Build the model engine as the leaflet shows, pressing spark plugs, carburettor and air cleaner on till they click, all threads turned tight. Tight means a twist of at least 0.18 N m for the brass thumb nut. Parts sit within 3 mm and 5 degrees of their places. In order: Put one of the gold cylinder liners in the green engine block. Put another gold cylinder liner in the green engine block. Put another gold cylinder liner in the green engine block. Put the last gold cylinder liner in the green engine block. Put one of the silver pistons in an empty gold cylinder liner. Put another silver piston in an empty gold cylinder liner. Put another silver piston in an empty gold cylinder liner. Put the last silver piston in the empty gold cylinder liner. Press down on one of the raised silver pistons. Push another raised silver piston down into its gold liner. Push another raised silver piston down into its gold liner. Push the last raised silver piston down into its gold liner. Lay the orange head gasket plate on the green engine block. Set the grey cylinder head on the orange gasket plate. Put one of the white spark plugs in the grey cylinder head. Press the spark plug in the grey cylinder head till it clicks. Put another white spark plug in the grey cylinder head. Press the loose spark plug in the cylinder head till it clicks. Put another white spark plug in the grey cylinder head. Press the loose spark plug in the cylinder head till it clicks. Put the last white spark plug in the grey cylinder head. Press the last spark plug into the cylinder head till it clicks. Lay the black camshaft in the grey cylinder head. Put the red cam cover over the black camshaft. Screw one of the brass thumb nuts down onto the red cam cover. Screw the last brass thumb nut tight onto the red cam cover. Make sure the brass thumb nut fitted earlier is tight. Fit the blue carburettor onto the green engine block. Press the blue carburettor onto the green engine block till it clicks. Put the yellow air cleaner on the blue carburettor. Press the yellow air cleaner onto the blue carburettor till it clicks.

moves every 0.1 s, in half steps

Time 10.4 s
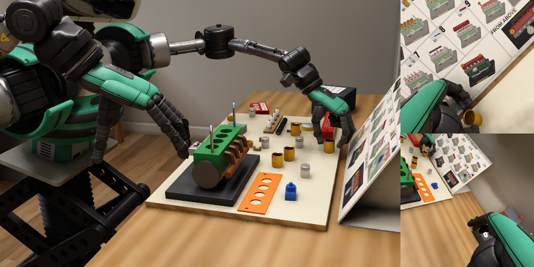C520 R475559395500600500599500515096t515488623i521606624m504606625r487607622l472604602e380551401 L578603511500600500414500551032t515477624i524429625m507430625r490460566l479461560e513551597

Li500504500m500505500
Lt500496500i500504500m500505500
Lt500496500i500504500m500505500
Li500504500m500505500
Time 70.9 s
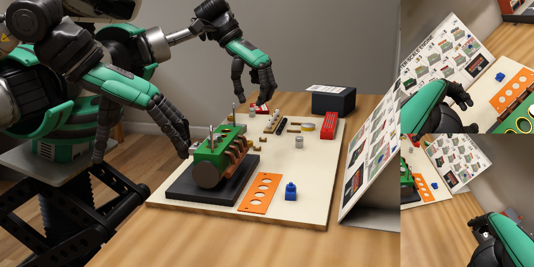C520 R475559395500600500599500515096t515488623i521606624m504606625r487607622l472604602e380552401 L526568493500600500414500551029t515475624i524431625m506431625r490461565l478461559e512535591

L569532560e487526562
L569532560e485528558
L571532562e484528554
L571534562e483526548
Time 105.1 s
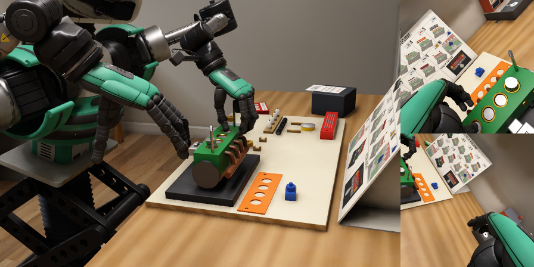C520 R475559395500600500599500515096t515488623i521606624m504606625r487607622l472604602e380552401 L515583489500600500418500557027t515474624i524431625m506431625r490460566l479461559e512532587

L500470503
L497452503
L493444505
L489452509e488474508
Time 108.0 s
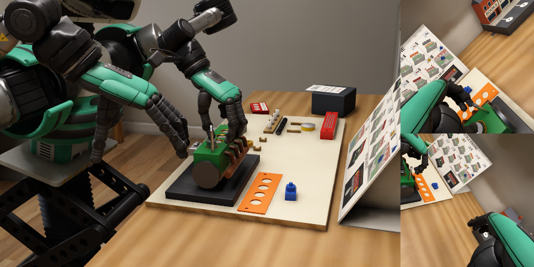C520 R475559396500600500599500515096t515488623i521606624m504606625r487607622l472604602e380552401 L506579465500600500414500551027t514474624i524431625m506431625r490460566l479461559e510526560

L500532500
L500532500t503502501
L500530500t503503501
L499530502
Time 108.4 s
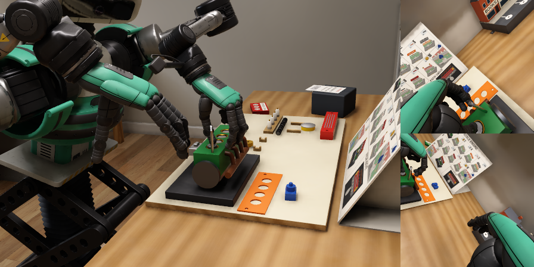C520 R475559395500600500599500515096t515488623i521606624m504606625r487607622l472604602e380552401 L507582465500600500414500551027t514473624i524431625m506431625r490460566l479461559e511528560

L499530502t504504501
L500530500
L498528499t504505501
L497530500t504505501
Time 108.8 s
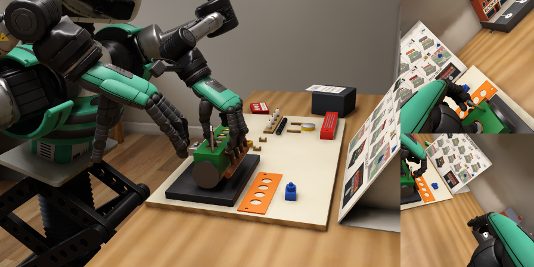C520 R475559396500600500599500515096t515488623i521606624m504606625r487607622l472604602e380552401 L507583465500600500414500551027t514473624i524431625m506431625r490460566l479461559e511529560

L497536500
L498540499t505506502
L503502497500500500500t505507502
L501502498
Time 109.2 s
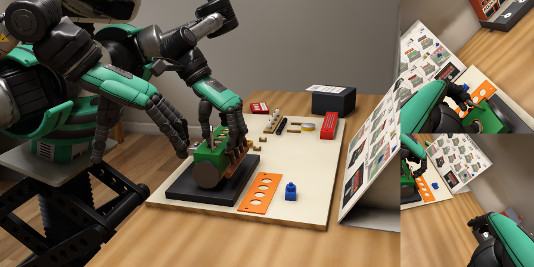C520 R475559396500600500599500515096t515488623i521606624m504606625r487607622l472604602e380552401 L506583465499600500414499551028t516475624i524431625m506431625r490460566l479461559e511529560

hold
Lt499499500
Lt499498500
L499504502501500498500t498498500
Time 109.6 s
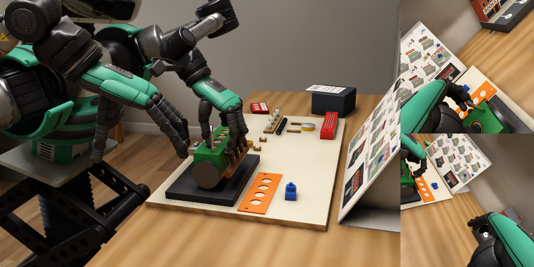C520 R475559395500600500599500515096t515488623i521606624m504606625r487607622l472604602e380552401 L507583465500600500414500551030t517477625i524431625m506431625r490460566l479461559e511529560

L499500502t498498500
L499484502t497498500
L499464502
L496450505
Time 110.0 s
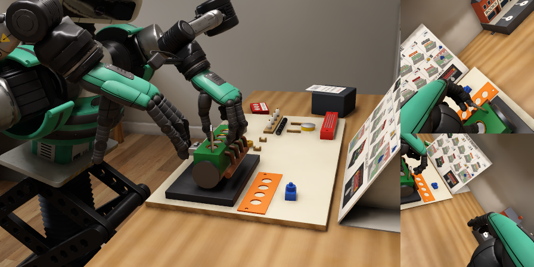C520 R475559395500600500599500515096t515488623i521606624m504606625r487607622l472604602e380552401 L506578465500600500414500551028t515475625i524431625m506431625r490460566l479461559e510528560

L491446508
L488456511t501500500e491476508
L487468510
L492484506
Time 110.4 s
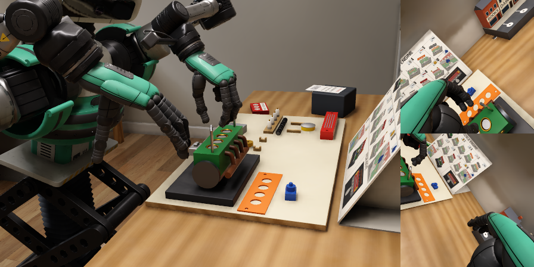C520 R475559395500600500599500515096t515488623i521606624m504606625r487607622l472604602e380552401 L504569467500600500414500551028t515475625i524431625m506431625r490460566l479461559e509523562

L497496503
hold
hold
L510504498500512500500t500502500i500498500m501498500
L521510494500528500500t500508500i500493500m501492500
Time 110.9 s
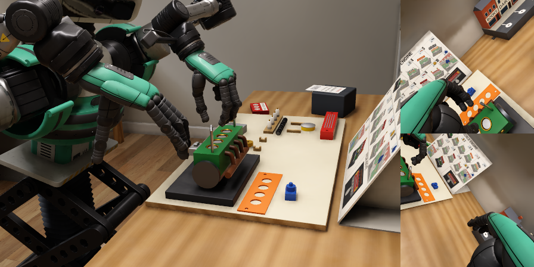C520 R475559395500600500599500515096t515488623i521606624m504606625r487607622l472604602e380552401 L504570467500600500416500554029t515475625i524431625m506431625r490460566l479461559e509524563

L532518493500542500500t500513500i500488500m500487500
L539522491498552499500
L540524489498556499500m500494500e517540535
L539524491499556502500
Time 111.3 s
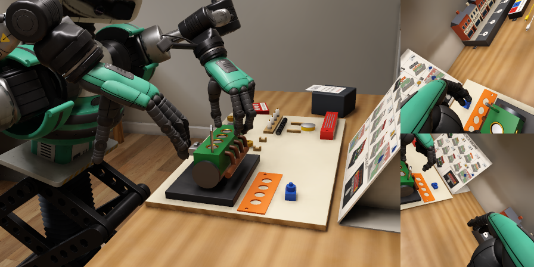C520 R475560395500600500599500515096t515488623i521606624m504606625r487607622l472604602e380552401 L512574465501600500441500580053t515487625i524420625m506419625r490460566l479461559e513532569

L539526491499556502500i500499500
L536528491498556499500
L533532491498556499500
L532536493500556500500
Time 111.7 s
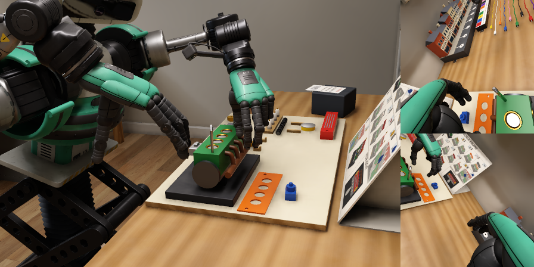C520 R475559395500600500599500515096t515488623i521606624m504606625r487607622l472604602e380552401 L519579463501600500474500597054t515488625i524419625m507419625r490460566l479461559e516542571

L526538493500558500500
L522542495498558499500e502542478
L518546497498554499500
L515548497498548499500
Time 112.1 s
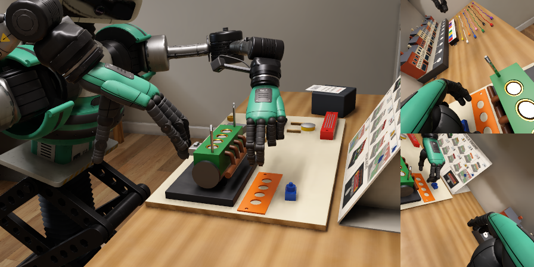C520 R475559395500600500599500515096t515488623i521606624m504606625r487607622l472604602e380552401 L526590462500600500521500598054t515488625i524419625m507419625r490460566l479461559e516552566

L510552498500530500500
L506550499
L503530500
L500508500
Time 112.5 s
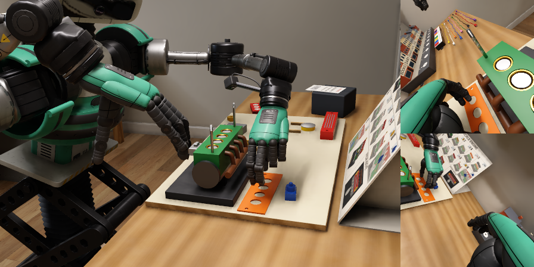C520 R475560395500600500599500515096t515488623i521606624m504606625r487607622l472604602e380552401 L527599461500600500534500594054t515488625i524419625m507419625r490460566l479461559e516558563

hold
hold
L502512501
L502524501500502500500
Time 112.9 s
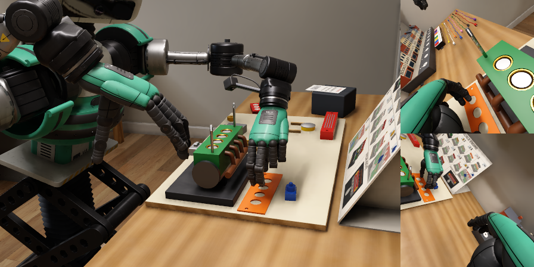C520 R475559395500600500599500515096t515488623i521606624m504606625r487607622l472604602e380552401 L527600461500600500534500594054t515488625i524419625m507419625r490460566l479461559e516559563

L500530503
L500528503
L500524503e500504503
L500518500
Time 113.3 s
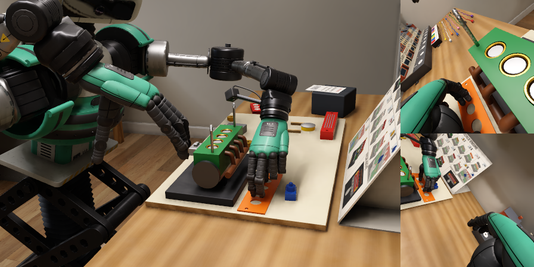C520 R475560395500600500599500515096t515488623i521606624m504606625r487607622l472604602e380552401 L527607462500600500535500594054t515488625i524419625m507419625r490460566l479461559e516561564

L500508500
hold
hold
L502508501t500499499
L502508507m499499500
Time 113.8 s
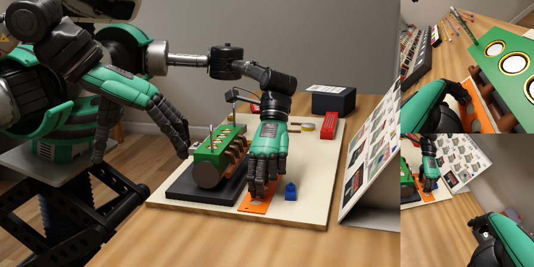C520 R475560395500600500599500515096t515488623i521606624m504606625r487607622l472604602e380552401 L527607462500600500535500594054t515488625i524419625m507419625r490460566l479461559e516561564

L507506514
L510506522
L512506526i499501500
L514506533t500500501
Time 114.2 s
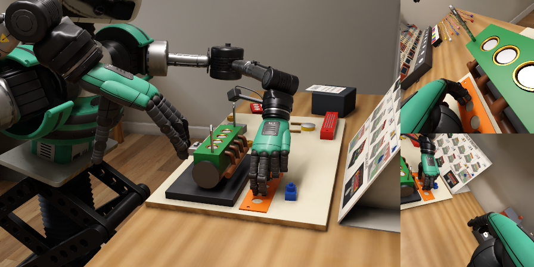C520 R475560395500600500599500515096t515488623i521606624m504606625r487607622l472604602e380552401 L529607465500600499535501594055t515487624i524417625m506417625r490460566l479461559e516562567

L516506537
L521506541m501502501
L521506544i500502500
L520506545
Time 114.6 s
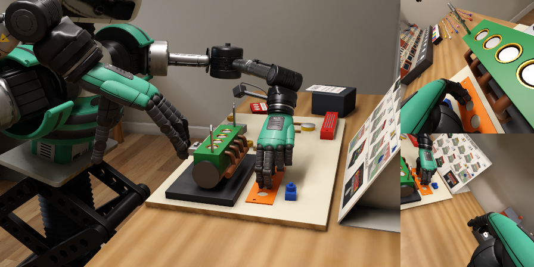C520 R475559395500600500599500515096t515488623i521606624m504606625r487607622l472604602e380552401 L533607473500600499534501594055t515487625i523418625m506417625r490460566l479461559e516563574

L518506544
L521506544m500503500
L522506542
L524506540503496500500m500504500
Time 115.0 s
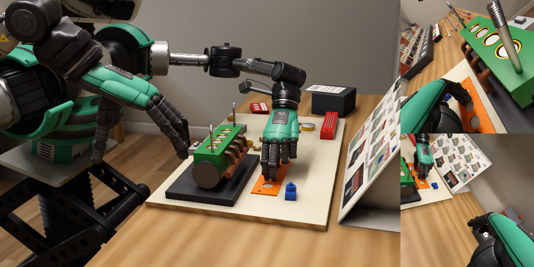C520 R475560395500600500599500515096t515488623i521606624m504606625r487607622l472604602e380552401 L537607482500600499535501594054t515487625i524419625m506417625r490460566l479461559e516563581

L525506536503492500500i500499500
L523506529503480500500
L518506523503468500500
L516506518503462500500
